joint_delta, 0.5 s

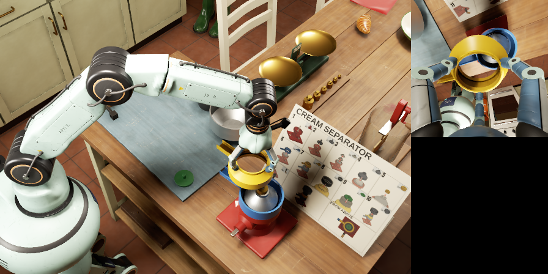R joints 48 33 71 5 71 94, 400 -429 288, 1 0 -100, -80 -60 -1, 87, tips 0 -52 146, 43 25 147, -45 26 147. Torso joints 302. Base. Camera -224 -810 1303, 46 41 -78, 66 -75 0

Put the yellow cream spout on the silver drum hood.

R537567436502497461485t500518498i479487496m523485495 B500500500
